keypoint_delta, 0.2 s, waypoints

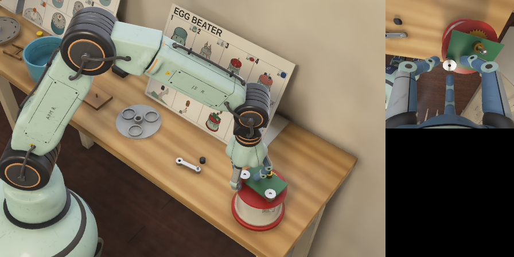R 122 1029 724, 0 100 0, 50 0 -87, 45, tips 0 -31 146, 27 15 147, -26 15 147. Base. Camera 1170, 0 76 65, 100 0 0

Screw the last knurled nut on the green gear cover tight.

R501499504506499492496499508t500505499i493495498m509494498 B500500500
